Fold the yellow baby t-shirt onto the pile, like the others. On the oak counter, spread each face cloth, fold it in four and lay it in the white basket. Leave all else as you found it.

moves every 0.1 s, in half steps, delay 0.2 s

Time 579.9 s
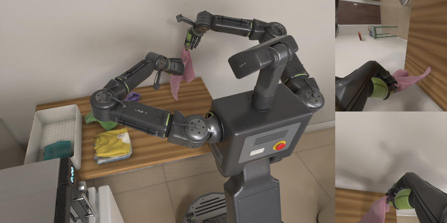C545 R516659525470595503506498600000t514539626i521552626m503549625r488547621l473548609e606627487 L500677497489566575402482501000t516462625i523448626m505451626r488453622l472451609e441641401

R506508487504482493500 L468486495487522510500
R504508486504480493500 L466488493487522510500
R504508486505480496500 L466488493488524509500
R504508486504480498500 L467488496488522509500
R503510483505480496500 L467490496487522510500
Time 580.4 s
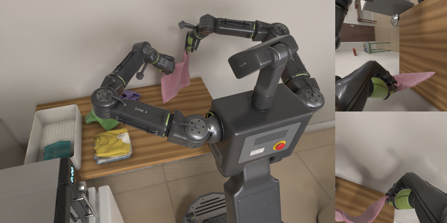C545 R517662522475597502487495599000t514539626i521552626m503549625r488547621l473548609e609629489 L490674496499574567406476525000t516461625i523448626m505451626r488453622l472451609e442640403

R503510480507480497500 L467490496485522512500
R501510479506480499500 L464490497487520513500
R502510478504480498500 L464490497487520513500
R500510477505480496500 L464490497487520513500
R499510476507480497500e506502501 L463490499489520514500e521480534
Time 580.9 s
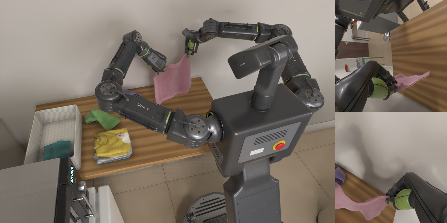C545 R517665518477597502468490594000t514539626i521552626m503549625r488547621l473548609e614631490 L480672495505582557417472548000t516461625i523448626m505451626r488453622l472451609e444638410

R499510476507480497500 L461492499488520516500e524474534
R500510474504480498500 L461490499486520515500e526478537
R500510474504480498500 L463492499488520512500e525486536
R501506484 L478494498493512507500e516494524
hold
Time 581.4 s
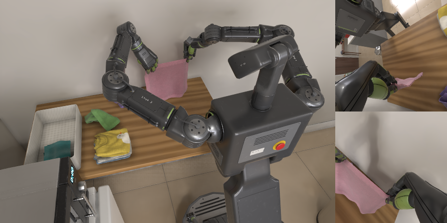C545 R516668511480598504450487586000t514539626i521552626m503549625r488547621l473548609e616632491 L469670494505589545432469567000t516461625i523448626m505451626r488452622l472451609e450633419

R506496499500500500500 Lr500502499
hold
hold
hold
hold
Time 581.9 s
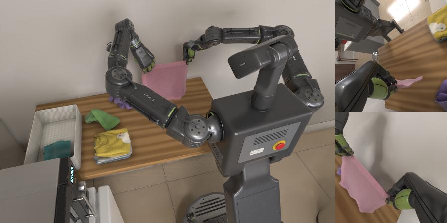C545 R515669509480598504446486583000t514539626i521552626m503549625r488547621l473548609e616633491 L466670494505591542437470572000t516461625i523448626m505451626r487451622l472451609e452632421

hold
R506498501
hold
hold
hold
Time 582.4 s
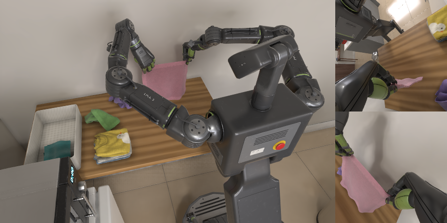C545 R515669509480598504446486583000t514539626i521552626m503549625r488547621l473548609e616633491 L466670494504591542437470572000t516461625i523448626m505451626r487451622l472451609e452632421

hold
hold
hold
hold
hold
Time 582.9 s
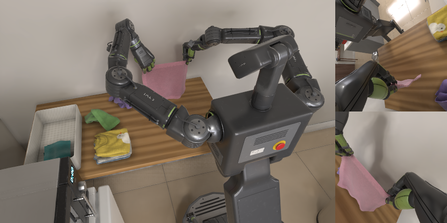C545 R515669509480598504446486583000t514539626i521552626m503549625r488547621l473548609e616633491 L466670494504591542437470572000t516461625i523448626m505451626r487451622l472451609e452632421

hold
hold
hold
hold
hold
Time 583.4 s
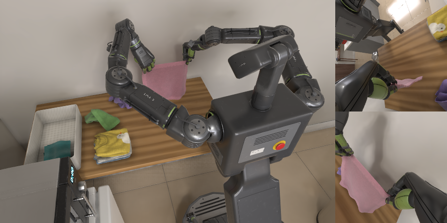C545 R515669509480598504446486583000t514539626i521552626m503549625r488547621l473548609e616633491 L466670494504591542437470572000t516461625i523448626m505451626r487451622l472451609e452632421

hold
R498510515502500501500 L496510514498496503500
R490522527503500502500 L493524526497496505500
R495532520503502502500 L495534520
R502536504503502502500 L501536503501498503500
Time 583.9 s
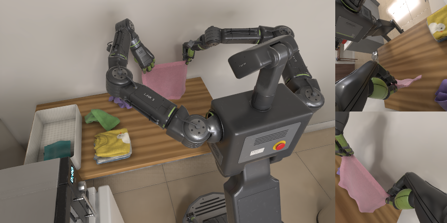C545 R515670510480598504445485582000t514539626i521552626m503549625r488547621l473548609e616634491 L466671495503591542437469572000t516461625i523448626m505451626r487451622l472451609e452632423

R509538489505500503500 L506536487502498504500
R513536480507500504500 L507538476
R513534475507502504500 L510536473503498502500
R513534475505502503500e507514504 L510532473503498502500e482510475
R514534473505500503500e508514502 L510532473e484508476
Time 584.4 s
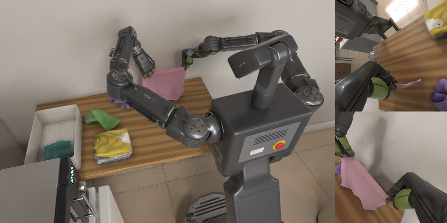C545 R514680511477597508446480582000t514539626i521552626m503549625r488547621l473548609e616640493 L465681496501591541438468571000t516461625i523448626m505451626r487452622l472451609e451636422

R515532472505500503500e510516504 L512532470502498501500
R516530470504502505500 L514530466
R515528467505502503500 L512528465502498501500
R516528466505500503500 L513528463502498501500
R515530467505500503500 L512530465502498501500
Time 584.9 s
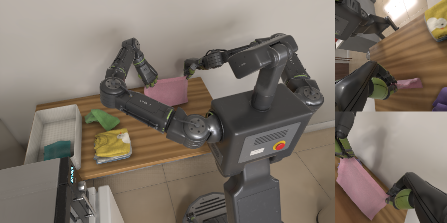C545 R516689504474596513447475581000t514539626i521552626m503549625r488547621l473548609e618644493 L468690489499590543438466571000t516461625i523448626m505451626r487452622l472451609e446639414

R516530470505500503500 L513530468
R514530469503500502500 L513530468502498501500
R516530470503502502500e494518501 L513530468
R514530469e492516502 L511530467502498501500
R513530471502500501500e494522501 L511530467
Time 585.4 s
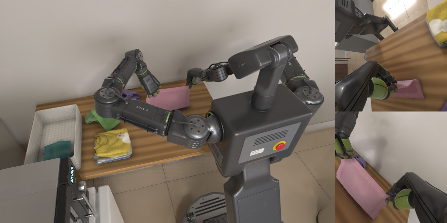C545 R519698495472594517447470579000t514539626i521552626m503549625r488547621l473548609e618650494 L470699480498590544438464570000t516461625i523448626m505451626r487452622l472451609e442643406

R513530471503500502500e494524501 L513530468502500501500
R514532469e490524501 L513530468
R514530469503502502500e491524499 L513528468502498501500e496506488
R516532470503500502500 L513530468
R513530471503500502500 L513530468502498501500
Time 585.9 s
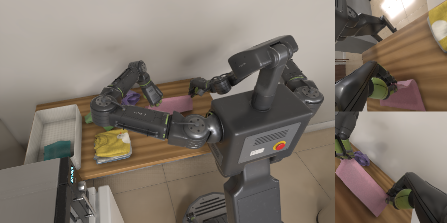C545 R522706487470593520448467579000t514539626i521552626m503549625r488547621l473548609e616655494 L473707472497589545439463570000t516461625i523448626m505451626r487452622l472451609e439647400

R513530471503502502500 L514530466
R514530469503500502500 L511528467502498501500
R514528469503500502500e484526495 L511528467
R515528467e484526495 L514528466502498501500
R515528467503500502500e486526496 L514528466
